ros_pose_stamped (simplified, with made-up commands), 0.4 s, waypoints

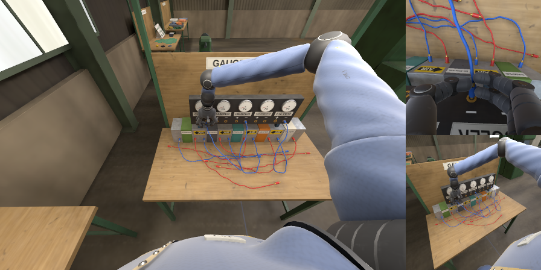R 817 -134 233, 18 -1 -98, 12 99 1, 2, tips 0 -14 160, 15 9 159, -15 13 161. Base. Camera 136 -17 883, 67 -9 -74, -14 -99 0
pose: {position: {x: 0.8172, y: -0.1345, z: 0.2334}, orientation: {x: 0.062, y: 0.994, z: 0.000, w: 0.091}}
gripper: {position: 0.0019}
thumb: {thumb_x: 0.0000, thumb_y: -0.0136, thumb_z: 0.1599}
index: {index_x: 0.0152, index_y: 0.0086, index_z: 0.1594}
middle: {middle_x: -0.0152, middle_y: 0.0131, middle_z: 0.1612}
base: {forward: 0.0000, left: 0.0000, turn_left: 0.000}

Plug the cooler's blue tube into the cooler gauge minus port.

pose: {position: {x: 0.8227, y: -0.1352, z: 0.2338}, orientation: {x: 0.063, y: 0.994, z: 0.000, w: 0.092}}
gripper: {position: 0.0000}
thumb: {thumb_x: 0.0000, thumb_y: 0.0075, thumb_z: 0.1448}
index: {index_x: 0.0152, index_y: -0.0048, index_z: 0.1512}
middle: {middle_x: -0.0152, middle_y: -0.0060, middle_z: 0.1501}
base: {forward: 0.0002, left: 0.0000, turn_left: 0.001}
